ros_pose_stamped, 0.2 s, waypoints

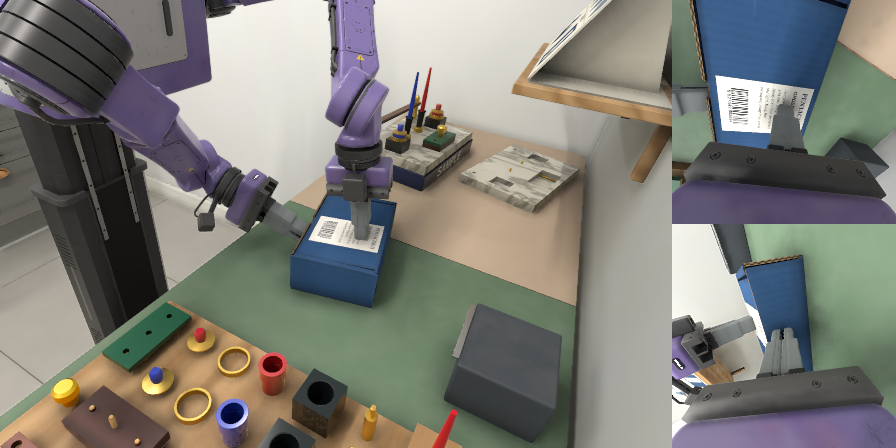R 452 -17 52, 89 18 -42, -41 -8 -91, 4. L 559 4 83, 15 3 -99, 97 20 15, 0. Base. Camera 737 -518 466, -33 76 -57, 89 44 8
right_pose: {position: {x: 0.4518, y: -0.0167, z: 0.0521}, orientation: {x: -0.652, y: 0.532, z: -0.341, w: 0.419}}
right_gripper: {position: 0.0039}
left_pose: {position: {x: 0.5587, y: 0.0040, z: 0.0830}, orientation: {x: 0.630, y: 0.773, z: 0.058, w: 0.048}}
left_gripper: {position: 0.0000}
base: {forward: 0.0000, left: 0.0000, turn_left: 0.000}

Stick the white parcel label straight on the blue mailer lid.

right_pose: {position: {x: 0.4545, y: -0.0161, z: 0.0504}, orientation: {x: -0.654, y: 0.534, z: -0.339, w: 0.415}}
right_gripper: {position: 0.0068}
left_pose: {position: {x: 0.5374, y: 0.0001, z: 0.0799}, orientation: {x: 0.630, y: 0.773, z: 0.056, w: 0.045}}
left_gripper: {position: 0.0001}
